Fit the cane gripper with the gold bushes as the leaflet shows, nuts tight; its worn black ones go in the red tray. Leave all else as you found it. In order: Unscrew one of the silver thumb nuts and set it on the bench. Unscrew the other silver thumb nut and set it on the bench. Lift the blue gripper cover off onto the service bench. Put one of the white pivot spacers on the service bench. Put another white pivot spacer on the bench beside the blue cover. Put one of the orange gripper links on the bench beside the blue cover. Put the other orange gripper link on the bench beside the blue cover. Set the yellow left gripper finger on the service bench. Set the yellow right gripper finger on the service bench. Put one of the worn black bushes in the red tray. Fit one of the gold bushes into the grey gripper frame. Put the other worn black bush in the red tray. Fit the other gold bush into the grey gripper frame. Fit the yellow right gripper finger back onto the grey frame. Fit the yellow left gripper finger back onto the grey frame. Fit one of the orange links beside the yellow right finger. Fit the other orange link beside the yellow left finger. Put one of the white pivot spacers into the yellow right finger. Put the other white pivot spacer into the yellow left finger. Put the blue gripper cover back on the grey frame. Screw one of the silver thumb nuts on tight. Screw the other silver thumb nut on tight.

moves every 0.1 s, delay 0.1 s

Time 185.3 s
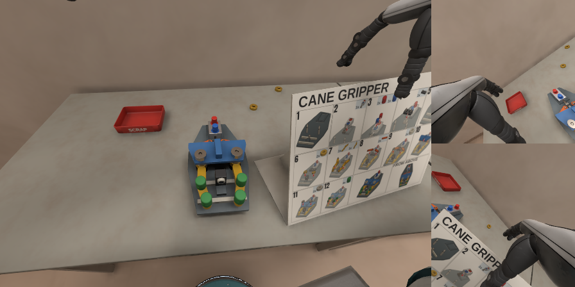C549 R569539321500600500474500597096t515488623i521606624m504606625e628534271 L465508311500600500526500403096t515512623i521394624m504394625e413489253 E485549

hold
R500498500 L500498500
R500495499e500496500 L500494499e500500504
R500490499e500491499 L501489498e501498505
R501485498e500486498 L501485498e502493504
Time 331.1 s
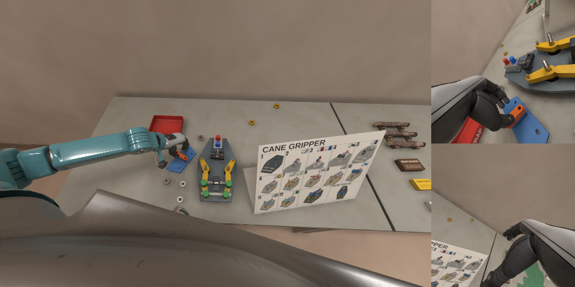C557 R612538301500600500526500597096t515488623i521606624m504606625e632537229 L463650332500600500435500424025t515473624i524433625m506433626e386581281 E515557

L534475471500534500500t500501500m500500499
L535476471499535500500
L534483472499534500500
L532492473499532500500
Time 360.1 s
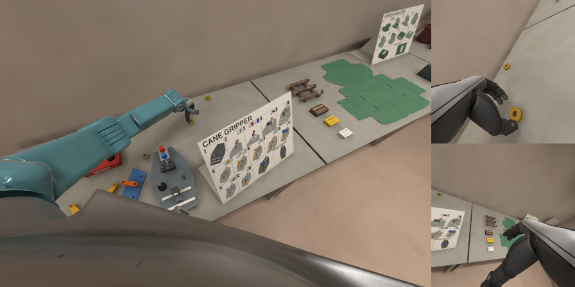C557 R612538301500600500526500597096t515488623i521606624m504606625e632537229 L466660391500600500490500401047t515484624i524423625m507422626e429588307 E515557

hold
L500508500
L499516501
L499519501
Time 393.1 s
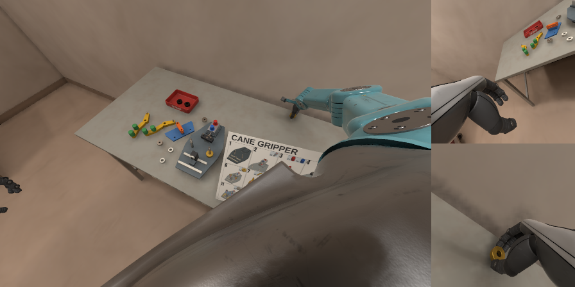C557 R607666401500600500560500580025t515524624i524565626m506564625e588575322 L345627278500600500510500401040t515480624i524426625m506426625e377565192 E466557

R470477491500487500500t501514497
R457483487499482501500t502515497i499492498m500494498
R448487485499478501500t502517496i499491497m500493497
R446488484500477500500
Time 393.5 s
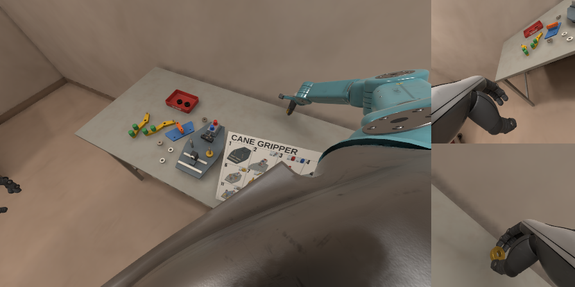C557 R596656398500600500545500589025t515524624i524565626m506564625e598564319 L345626278500600500510500401040t515480624i524426625m506426625e377565192 E466557

R445488484500476500500
R445488484499476501500e503489501
R446488484499476501500
R446488484500477501500
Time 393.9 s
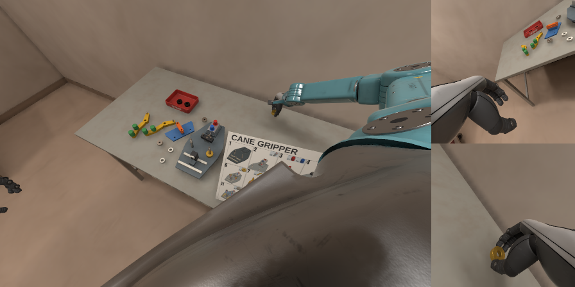C557 R573651391501600500513500599025t515524624i525564625m507564625e602559318 L345626278500600500510500401040t515480624i524426625m506426625e377565192 E466557

R446488484500477500500
R445487485500477500500
R445488485499477501500
R446488484499476501500
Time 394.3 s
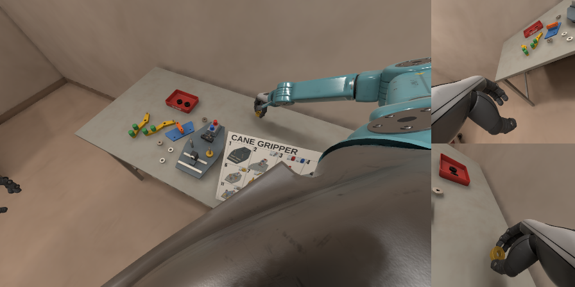C557 R550646384501600501479500598025t515524624i525564625m507564625e601558319 L345626278500600500510500401040t515480624i524426625m506426625e377565192 E466557

R446488484500476500500
R446488484500477500500
R446489484500477500500
R446489484500477501500e479504514
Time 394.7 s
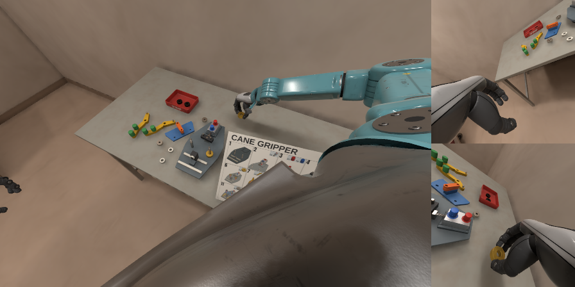C557 R527641378501600500447500585025t515524624i525564625m507564625e596560323 L345626278500600500510500401040t515480624i524426625m506426625e377565192 E466557

R446491484500477501500
R445493485500476500500
R447496483499475500500
R451496481499474500500
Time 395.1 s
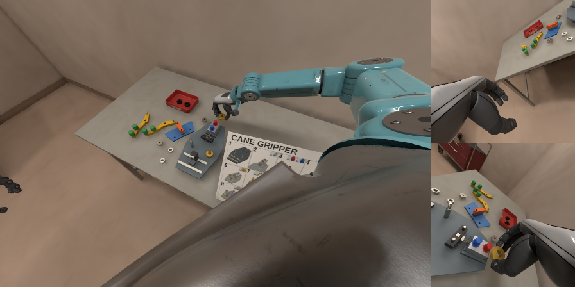C557 R504638371500600500421500562025t515524624i525564625m507564625e585563329 L345627278500600500510500401040t515480624i524426625m506426625e377565192 E466557

R460496478500472500500
R469497475500470500500
R476497474500470501500
R478497474500470501500
